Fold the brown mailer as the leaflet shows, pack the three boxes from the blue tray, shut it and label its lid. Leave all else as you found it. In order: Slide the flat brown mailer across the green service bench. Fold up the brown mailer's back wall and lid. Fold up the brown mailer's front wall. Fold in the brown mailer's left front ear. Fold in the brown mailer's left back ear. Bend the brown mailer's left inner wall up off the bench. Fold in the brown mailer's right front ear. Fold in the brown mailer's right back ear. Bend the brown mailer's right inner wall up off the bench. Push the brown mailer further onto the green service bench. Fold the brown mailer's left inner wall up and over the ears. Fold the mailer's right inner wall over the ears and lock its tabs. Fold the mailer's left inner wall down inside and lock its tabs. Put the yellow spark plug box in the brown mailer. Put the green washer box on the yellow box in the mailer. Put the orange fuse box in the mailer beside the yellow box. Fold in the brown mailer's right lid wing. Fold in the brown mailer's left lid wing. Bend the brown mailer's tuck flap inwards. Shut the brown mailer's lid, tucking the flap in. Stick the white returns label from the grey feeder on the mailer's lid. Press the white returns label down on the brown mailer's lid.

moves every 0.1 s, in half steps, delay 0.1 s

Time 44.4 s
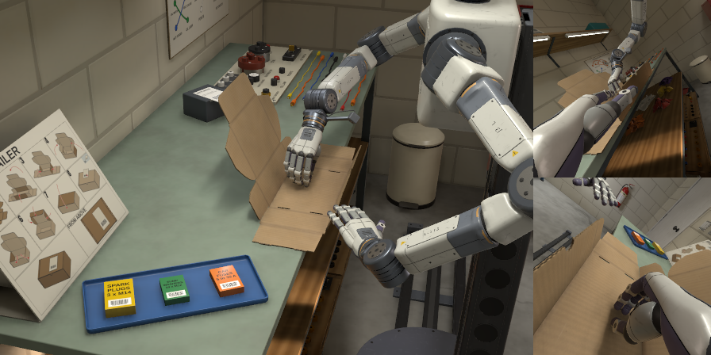C529 R531711644492598482463481409011t516534624i522560626m504560625r488560622l472562609e587649740 L556709561488582556517558420051t576438602i523375614m504367618r484365607l462381590e618632489

Rt500487502 Li499514506r503522511l507509508
Lt470529500r501513505
Lt488511497l502505503
Rt499487502 Lt494504498l502503502
L501504502496506499500t495493501i499511502m499508500r500508500l502505503
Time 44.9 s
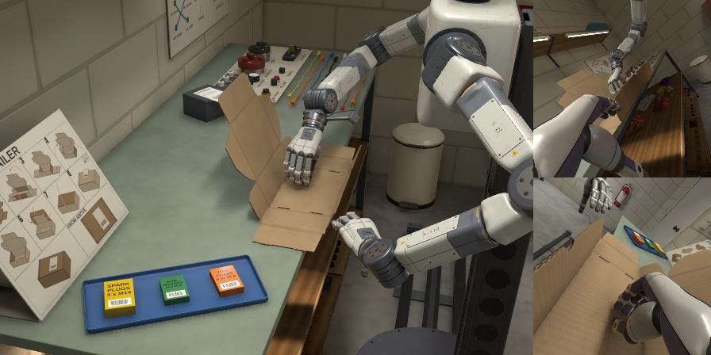C529 R531711644492598482463481409011t516534624i522560626m504560625r488560622l472562609e587649740 L556709561488582556517558420096t519511624i521394624m505393625r487392621l471397603e618632489

L509512510483522498500t498487501i500518502m499513500r500513500l501511505e475496492
L519520524472536497500t499484501i500516501m500513500r500512500e451496488
L519520549474534496500t500488500i500512500m500512500r500512500l500509504e439500487
Rt500488503 L518516570482522496500t500489500i500511500m500512500r500513500l500511502
L515512581493510498500t500488500i500512500m500512500r500512500l500514501
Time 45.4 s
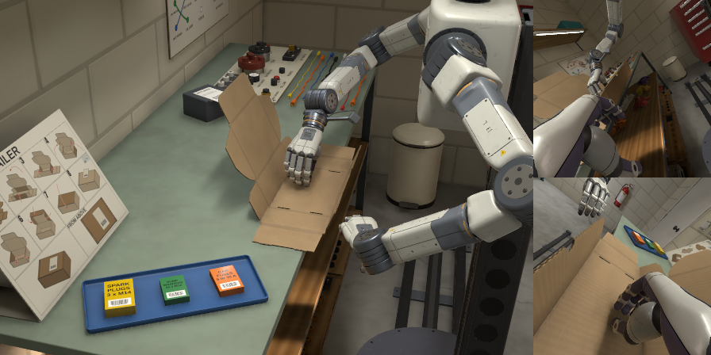C529 R531711643492598482463481409011t515534624i522560626m504560625r488560622l472562609e587649740 L560713567499590544501544410067t515494624i521414625m504410625r487409621l472409609e606632486

L508506578t500488500i500512500m500512500r500512500l500512500
L484494556t500490500i500512500m500512500r500512500l500509499e451512501
L456484530t500491500i500512500m500512500r500512500l500511500e451504501
L440480516500500500500t500491500i500513500m500512500r500512500l500512500e453504502
Rt499487502 L439480518500502500500t500490500i500506500m500512500r500512500l500511500
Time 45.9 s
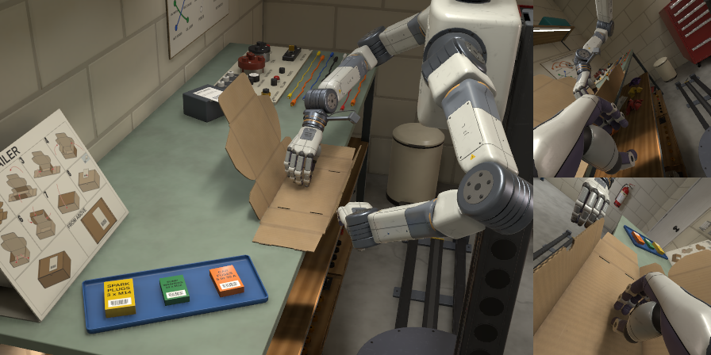C529 R531711644492598482463481409011t515534624i522560626m504560625r488560622l472562609e587649740 L557712580501591542498542409032t515479625i521434626m504429625r487429621l472429609e594634486

L441484526500506500500t500489500i500506500m500510500r500507500l500505500
L441486534500510500500t500495500m500505500r500505500l500503500
L440488540500516500500t500496500m500503500r500503500
L444486546500520500500t500497499i500502499
L447482549500522500500t500492497i500504498m500503499
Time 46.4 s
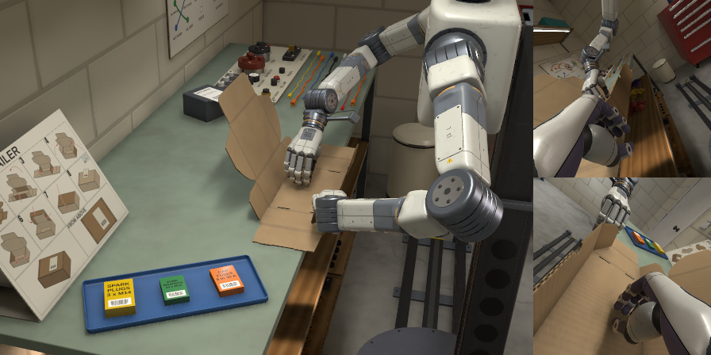C529 R531711643492598482463481409011t515534624i522560626m504560625r488560622l472562609e587649740 L543708588505591542490542410012t515468625i521441626m504440625r488440621l472438609e581643491

L454480553500522500500t500498500i500499500m500501500
L466482559500520500500
L477490564500516500500m500499501
Rt499488503 L494500564500512500500m500498500
L510510561500510500500m500498500e482546542
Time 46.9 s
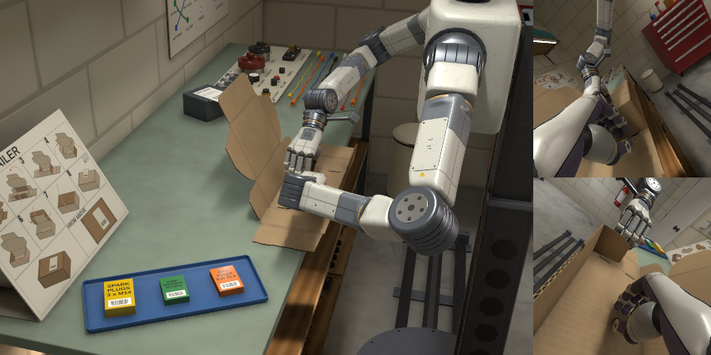C529 R531711643492598482463481409011t515534624i522560626m504560625r488560622l472562609e587649740 L535705602511591541475542413009t515465624i521441625m504442625r488441621l472438609e570656502

L528516553
Rt499488502 L538518542
L526512522500500500500
Lm500501500
hold
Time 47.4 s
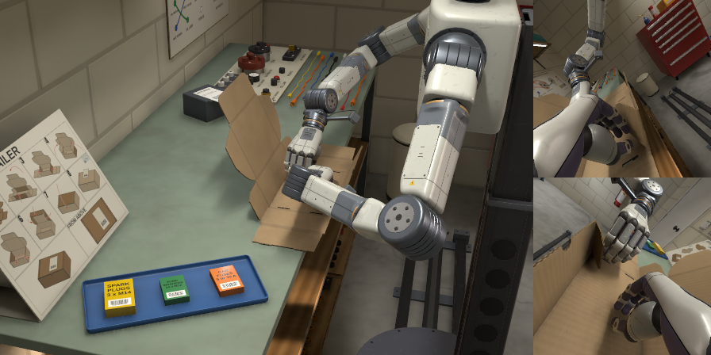C529 R531711644492598482463481409010t515535624i522560626m504560625r488560622l472562609e587649740 L541708611513591540472542414009t515465625i521442625m504440625r488441621l472438609e570662506

L494492502
L479460508
L461426508i500498501
Rt499487502 L451408496
L448414474502498499500i500499500
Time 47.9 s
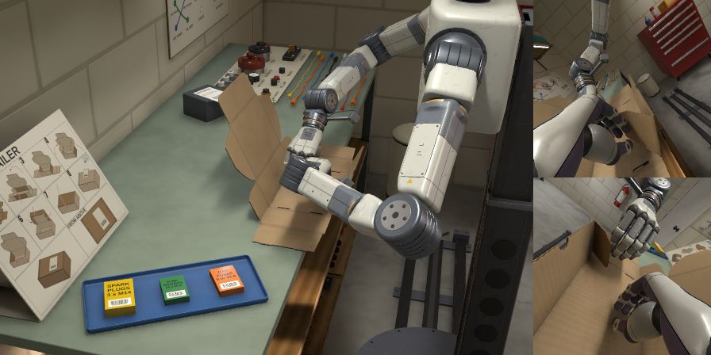C529 R531711644492598482463481409010t515534624i522560626m504560625r488560622l472562609e587649740 L537698612512591540472542414009t515465625i521441626m504441625r488441621l472438609e565658506

L437444450504490499500
Rt499487502 L423476433508484498500i500501499
L416498425507482496500
L415504427508480498500e515490486
L411506430508478500500
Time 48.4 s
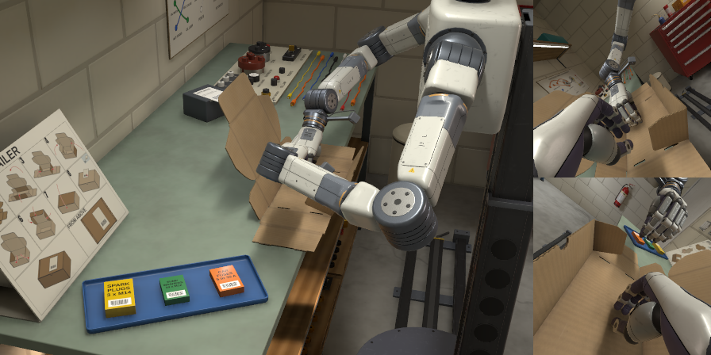C529 R531711643492598482463481409011t515534624i522560626m504560625r488560622l472562609e587649740 L520688598509589545482546413009t515465625i521441625m504441625r488441621l472438609e566651500

L411514438509478502500
L409534460510476508500
L411554484510472514500
L411566499509470518500
L417566507509472520500
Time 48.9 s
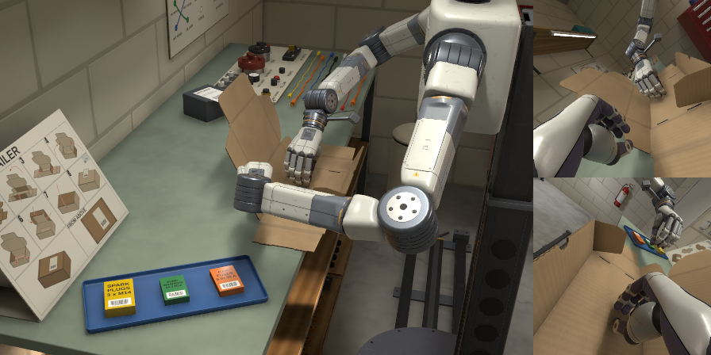C529 R531711643492598482463481409011t515534624i522560626m504560625r488560622l472562609e587649740 L498695588493584554497554416009t515465625i521441625m504441625r488441621l472438609e567658505

L443558527507478517500
Rt499488503 L471550549505486511500
L501536566502492506500
L519524563e512526524
L536506534500496506500
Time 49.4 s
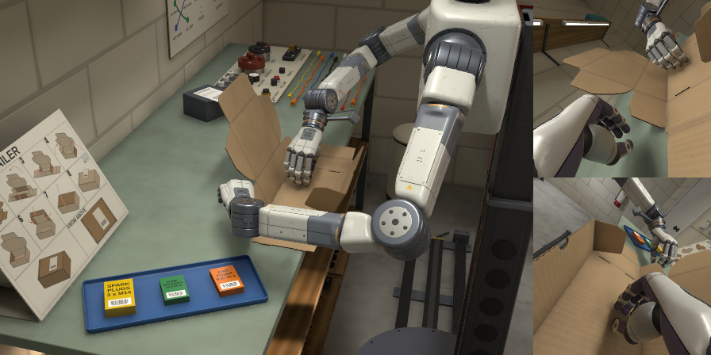C529 R531711644492598482463481409010t515534624i522560626m504560625r488560622l472562609e587649740 L489706598477580556503558418009t515465625i521441625m504441625r488441621l472438609e568668514

Rt499488502 L546492500503494510500
L553484480501492512500
L555486481501494510500
L555488490501496512500i500500501
L556494500501498512500
